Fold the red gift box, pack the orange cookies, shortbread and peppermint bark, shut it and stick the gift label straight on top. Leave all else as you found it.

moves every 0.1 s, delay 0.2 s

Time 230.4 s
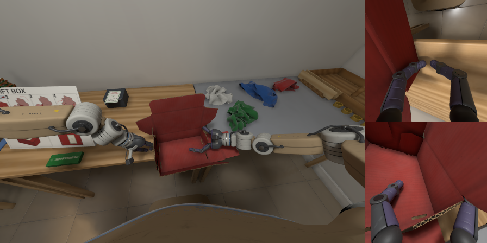C551 R512634332408531525510457590100t500442646i500558647e611573289 L459635317533592520406535494004t500515644i500494644e390547285 E493551

Lt500491496i500513492
Lt500498499i500504498
Lt500505501i500495502
Lt500507502i500491504
L497497498499497498500t500506502
L488488491493486489500t500511503i500485504
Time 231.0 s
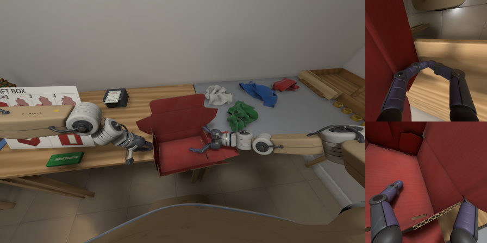C551 R512634333408530525510457590100t500442646i500558647e611573289 L459635317533592520406535494000t500512642i500498642e390547285 E493551

L479480483487474479500t500520502i500473503
Rt500485497i500498500 L479478476484468474500t500525501i500467501e451504452
L485482472483466472500i500471500e456506448
L496487468483465471500i500479498
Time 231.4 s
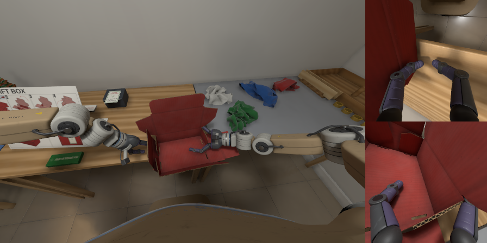C551 R512634332408530525510457590100t500442646i500558647e610573289 L455631314542589519415546474024t500524646i500483647e380548277 E493551

L503493465483465471500t500503500i500489499
L507495464483466472500i500499500
L509496463483465471500i500503500
Ri500500501 L510495463483466471500t500499500i500504500
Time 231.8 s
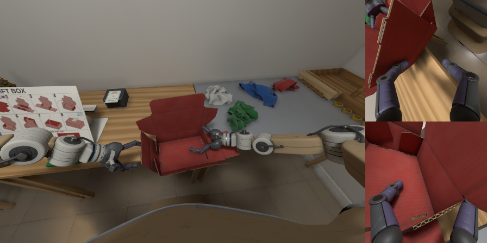C551 R512634333408531525510457590099t500442646i500557646e611573289 L453625302563573526461559429072t500543646i500454646e366552257 E493551

L510496467485469474500i500503500
L514499479491480484500i500502500
L519502491497492494500t500499500
L526497496
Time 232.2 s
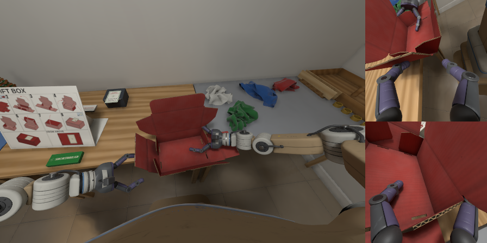C551 R513634333408531525510457590100t500442646i500559647e611573290 L458623289572555543520542412068t500542646i500457646e361559239 E493551

L529491496502498499500i500501500
L531492499509489500500i500502500
Rt500486498i500498500 L529498503516479501500e546577483
L519503506514477503500
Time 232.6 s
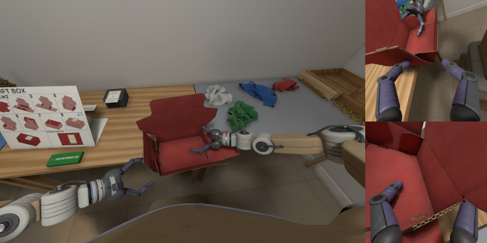C551 R512634333408531525510457590101t500442646i500559647e611573289 L467622286571552547530539413067t500542646i500458646e364567241 E493551

Ri500497500 L506504512506485506500i500501501
L498501519500494507500
L496499523498499507500
Rt500485497 L497498518498499505500
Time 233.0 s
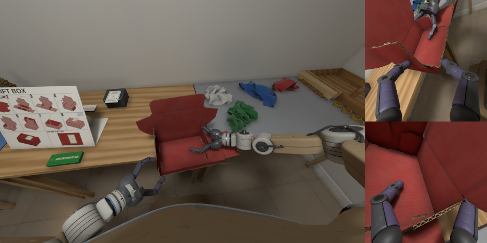C551 R512634333408531525510457590098t500443646i500558647e610573290 L474622290555545570547553429065t500542646i500459646e380591236 E493551

L498498510
Ri500500501 L499499502500500501500
Li500499500
L500499499
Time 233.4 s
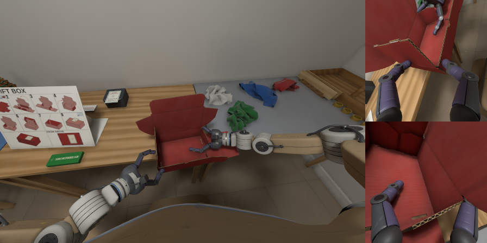C551 R512634333408531524510458590098t500442646i500557647e610573290 L473622297551550570545554429065t500542646i500460647e381590242 E493551

R500507496t500485496i500499500 Lt500499501
R500506496
R499504497 L499499501
R498504499504501496500 L496499504500501500500t500498500i500500499
R496505500503502496500t500485497 L494499508500502500500
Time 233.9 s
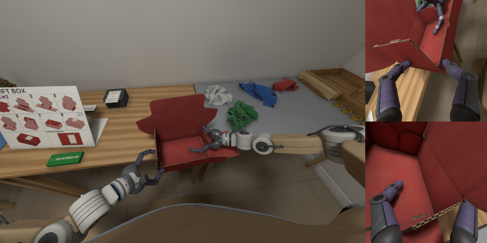C551 R512634333408531525510457590099t500442646i500558647e611573290 L473622297551551570544554428066t500543647i500459647e381590242 E493551

R494505502503503497500 L491499511500503500500t500498499i500501499
R493505504504503497500t500487498 L488499513501504500500t500493499i500508499
R492505504504503497500t500488498 L487500514501504500500t500492500i500509500
R493506504504503496500t500489498 L488500513500503500500t500492500
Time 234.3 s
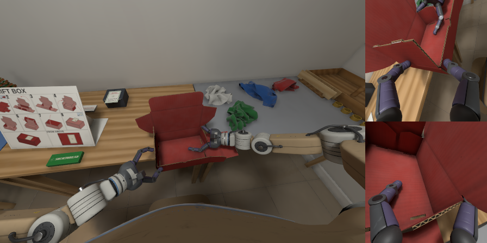C551 R511633334409531528513458590101t500439645i500557647e610573290 L471622300553551568542554427069t500546646i500459646e377585245 E493551

R494506502504503496500t500490498i500501500 L491500512500503500500
R496507501505502496500t500491498i500501499 L493500510
R497508499508501496500
R499509498509501496500t500491498 Lt500496500i500499500
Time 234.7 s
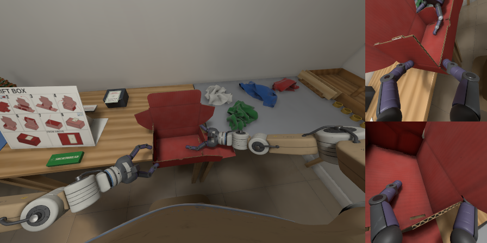C551 R509633337410531531517458589101t500439646i500557647e608575290 L467622304557551565538553425061t500544646i500466646e372576249 E493551

Lt500497500i500498500
Rt500490498i500503499 Lt500498500i500497500
Lt500499500i500496500
hold
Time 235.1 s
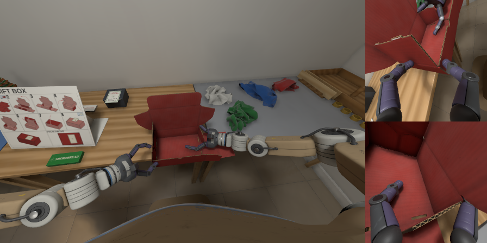C551 R509634337410529532518457588098t500442646i500556647e608576290 L467622305557551565538553424061t500543646i500465646e371575249 E493551

Ri500503500 L500499501500501504500t500499500i500497500e501496508
Rt500489499 L503498499499504510500t500499500e503490519
L507497498497508513500i500498500
R500508500 L507498500495511511500
L504499502494510508500t500499500
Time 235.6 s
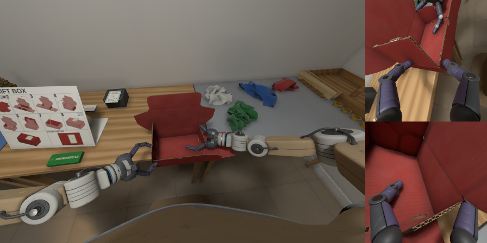C551 R509634336410529532518457588099t500442645i500558647e608576290 L467622305555554563533555423066t500544646i500462646e371573252 E493551

Lt500499501i500499501
L500501499498503502500
hold
Lt500499500
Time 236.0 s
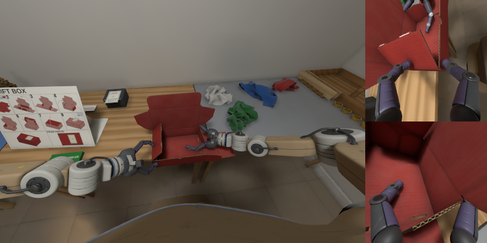C551 R509634336410529532518457589100t500442646i500558647e608576290 L469622305555564553518553417066t500543646i500460646e372564262 E493551

hold
L502501500497500503500t500498499i500504500
L506501499494500510500t500489498i500517498
Ri500501499 L508501500491502515500t500478496i500533493
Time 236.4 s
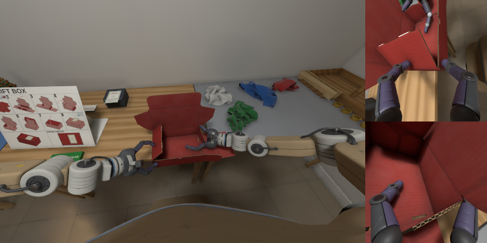C551 R509634336410529532518457589099t500442646i500558647e608576290 L469622305556564553517553417067t500542646i500458647e372564262 E493551

L506501502488503517500t500474494i500540489
L500503503490506516500t500481495i500530491
Rt500488498 L495505502499513515500t500494499i500507499
R499507500508501494500i500503499 L491507498508520513500t500507501i500484504
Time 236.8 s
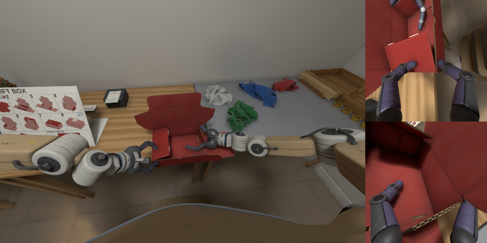C551 R509634336410529532518457589098t500443646i500557647e608576290 L471623304546577544507546412037t500530645i500477643e384553280 E493551

L489509496512524513500t500512502i500477506
Rt500487498 L487508499512528515500t500513502i500475505e492500496
L488504504511535518500t500510501i500479503e497487501
Ri500503499 L491499513508539521500t500500499i500490501
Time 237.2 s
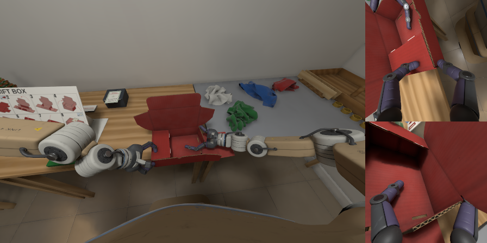C551 R508634336410528532518457588097t500443646i500557647e607577290 L469624304541582540478551417046t500535646i500472644e386549283 E493551

Rt500486498 L498496524506539522500t500496500i500497501
Ri500503499 L505495531504538522500i500509500
L510497532505540521500t500495500i500510500
L511501526505536519500t500495500i500511500
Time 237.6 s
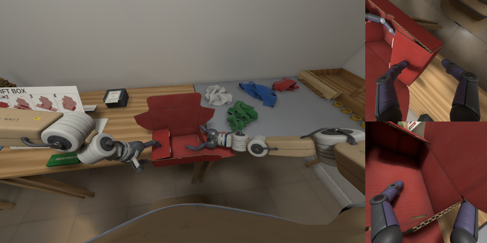C551 R508634336410528532518457588098t500443646i500558646e608577290 L466625308536588531428547449071t500541646i500453647e389542286 E493551

L509508514502521514500t500495500i500505500
Rt500486497 L507512505499508513500t500495500i500505500e539496514
L504514500497501513500t500495500i500501500e540498512
Ri500503500 L501513499497498513500t500495499i500509499e538500509
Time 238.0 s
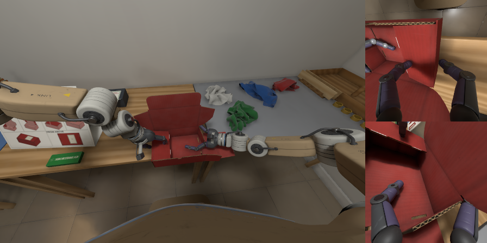C551 R508634336410528532518457588099t500442646i500558646e607577289 L469626318525594521404528491056t500535646i500463647e404536293 E493551

L498513498497497513500e537503507
Ri500503500 L497511498498497513500t500494499i500510499
Rt500486497 L496508498499498513500t500493499
L496506498500498510500t500493499i500506499
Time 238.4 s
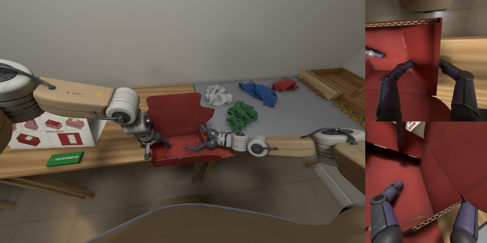C551 R508634336410528532518456588100t500442646i500559647e607576289 L470631318508598517401510490047t500531646i500467646e419535297 E493551

L495505498500498507500t500494499i500506499
Ri500501499 L494504498500499502500t500495499i500506499
L494502498500501497500t500496499i500507499
L493502498501502493500t500496499i500507499
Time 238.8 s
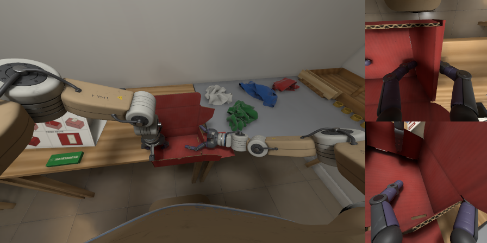C551 R508633336410528532518456588101t500442646i500559647e607576289 L468634318493599516401495487034t500524645i500474645e428536297 E493551

Ri500501499 L493501498502502490500t500497500i500507499
L494500499501501489500t500497500i500507499
L495499499501501490500t500496500i500509499
L495499499501502490500t500495499i500510498
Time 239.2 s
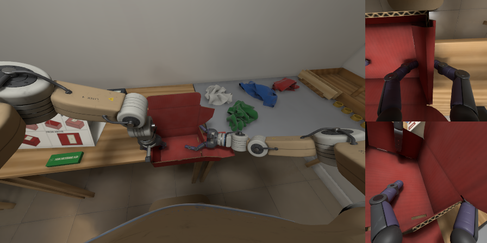C551 R508633336410528532518456588100t500442646i500558647e607576289 L466635318501599517401503488026t500520644i500477645e421537297 E493551

L495498499502502487500t500495499i500512497
L496498499502503484500t500494499i500513496
L496498498503503484500t500494499i500513496
Rt500487498i500503500 L497498499503502487500t500493498i500513495e471506487
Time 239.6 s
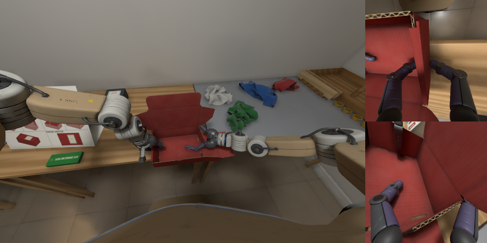C551 R508633336410528532518456588099t500442646i500557646e607576289 L465635318516597518402518491016t500515643i500482645e408539294 E493551

Lt500492497i500513495
Lt500491497i500514495
Lt500490497i500514495
Lt500491497i500511496
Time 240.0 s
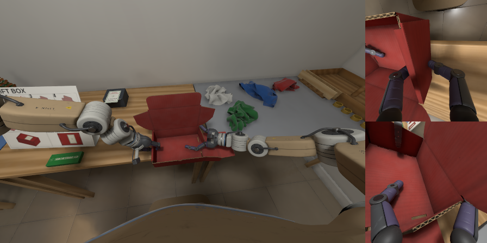C551 R508633336410528532518456588100t500442646i500559647e608576289 L465635317532593520406534494007t500511643i500488644e397542290 E493551

hold
Ri500501499 Lt500492497i500510496
Lt500497499i500504499
Lt500501500i500499500
Ri500501499 Lt500503500i500497500
Lt500505500i500495500
Rt500487497 Lt500509501i500492500
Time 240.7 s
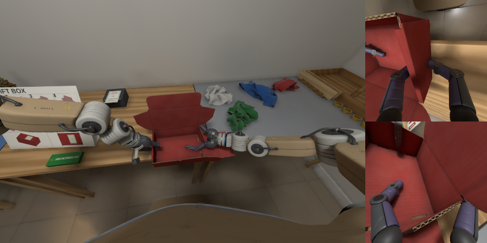C551 R508633336410528532518456588099t500442646i500558646e608576289 L465635318533592520406534494007t500512644i500488645e397542290 E493551

Ri500502500 L498499499t500510501i500492500
Li500493500
L498498499500500501500t500503501
Ri500502500 L500486499498499508500i500499500
